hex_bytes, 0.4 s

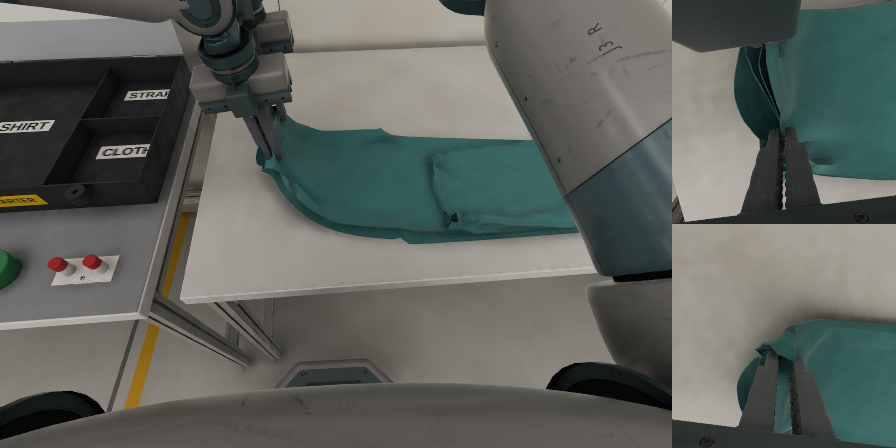R -119 390 512, 13 99 -7, 99 -12 6, 13. L -113 389 403, 12 99 8, 99 -12 6, 4. Base. Head -3 57. Camera 493, 0 84 54, 100 0 0

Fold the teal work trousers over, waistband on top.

7DE98C5FF8C180D7F2EE381E9885FE8C280A812F7C800800800800800
